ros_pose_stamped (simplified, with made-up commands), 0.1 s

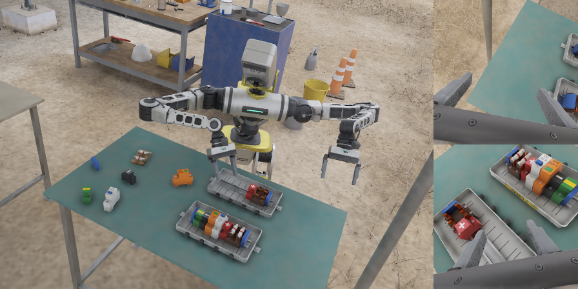R 415 -95 115, 54 36 -76, 55 -83 0, 69. L 431 338 186, 64 -9 -77, -14 -99 0, 110. Base. Camera 1565 -172 1067, -82 1 -58, -7 99 12
right_pose: {position: {x: 0.4145, y: -0.0951, z: 0.1149}, orientation: {x: -0.899, y: -0.271, z: -0.329, w: 0.099}}
right_gripper: {position: 0.0689}
left_pose: {position: {x: 0.4310, y: 0.3375, z: 0.1864}, orientation: {x: 0.938, y: -0.064, z: 0.341, w: 0.023}}
left_gripper: {position: 0.1100}
base: {forward: 0.0000, left: 0.0000, turn_left: 0.000}

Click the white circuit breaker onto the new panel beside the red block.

right_pose: {position: {x: 0.4270, y: -0.1264, z: 0.1149}, orientation: {x: -0.919, y: -0.195, z: -0.336, w: 0.071}}
left_pose: {position: {x: 0.4310, y: 0.3379, z: 0.1865}, orientation: {x: 0.938, y: -0.064, z: 0.341, w: 0.023}}
